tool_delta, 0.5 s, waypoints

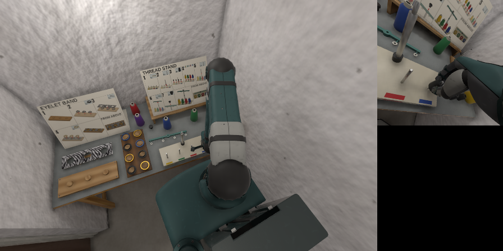R 91 944 447, -1 100 1, 2 -1 100, 16, tips 15 32 124, 21 65 125, 4 62 125. Base. Camera 1021, 0 86 52, 100 0 0

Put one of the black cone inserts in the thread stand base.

R499499530500500500485t501513496i500492498m500497498 B500500500
